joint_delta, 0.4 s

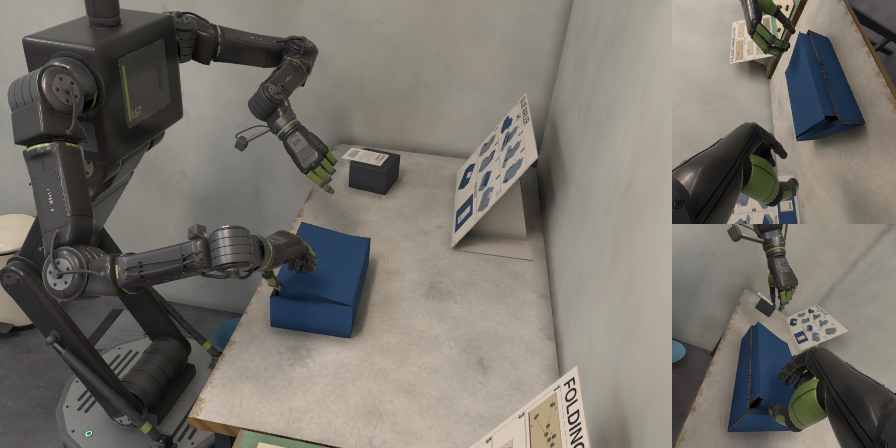R joints 25 30 -9 92 83 -84 -59, 481 -182 903, 8 32 -95, 24 91 33, 33, tips 15 23 124, 21 71 125, 4 71 126, -12 72 121, -28 74 109. L joints 72 45 -91 130 21 -75 28, 457 120 946, 49 37 -79, -60 80 0, 18, tips 15 -24 125, 15 -71 126, 6 -43 74, -10 -40 66, -21 -39 59. Torso joints 443. Base. Camera 849 -1095 1614, -25 82 -52, 95 31 4

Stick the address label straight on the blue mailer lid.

R610482382480427416570499t500500500i500500500l500500500 L577695411500562716107486t501488497i501514497m500500498r500500498l500500498 B500500500
